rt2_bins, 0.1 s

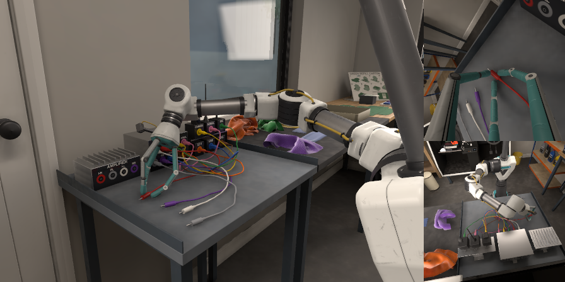R 705 93 15, -15 57 -81, 20 -78 -59, 21, tips 0 -17 199, 15 7 199, -15 8 199. Base. Camera 87 522 357, 64 -72 -26, -75 -66 0

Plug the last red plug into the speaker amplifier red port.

0 128 128 128 128 128 128 224 128 128 128 128 128 128 128 128 128 128 128 128
